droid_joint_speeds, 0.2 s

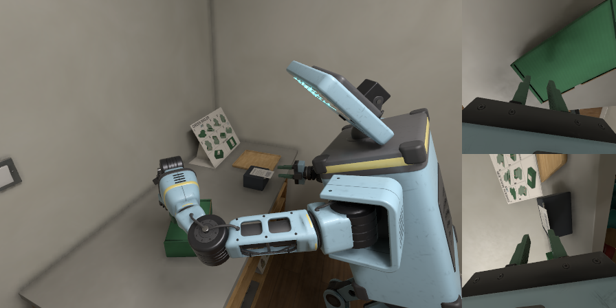R joints 19 59 -32 133 -36 -40 172, 472 -255 107, 97 21 -15, -15 -4 -99, 36. L joints 100 40 -64 74 74 -102 22, 601 316 147, 0 0 -100, -15 -99 0, 34. Torso joints 424. Base. Camera 10 773 754, 54 -72 -44, -80 -59 -2

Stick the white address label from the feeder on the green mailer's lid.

[0.09, -0.32, 0.06, -0.28, 0.27, 0.15, -0.37, 0.67, 0.00, 0.00, 0.00, 0.00, 0.00, 0.00, 0.00, 0.69, -0.001, 0.000, 0.000, 0.00]
